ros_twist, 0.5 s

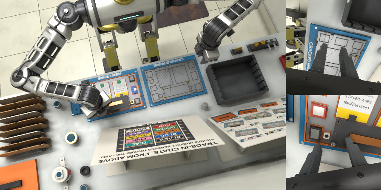R 403 -203 28, 1 1 -100, -43 90 0, 47. L 310 255 111, 0 0 -100, 100 -1 0, 25. Base. Camera 668 -67 989, -29 5 -96, 25 97 -2

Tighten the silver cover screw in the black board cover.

right_twist: {linear: {x: 0.000, y: -0.001, z: 0.000}, angular: {x: 0.00, y: 0.00, z: 0.00}}
right_gripper: {position: 0.035}
left_twist: {linear: {x: 0.000, y: 0.000, z: 0.000}, angular: {x: 0.00, y: 0.00, z: 0.00}}
left_gripper: {position: 0.025}
cmd_vel: {linear: {x: 0.000, y: 0.000}, angular: {z: 0.000}}
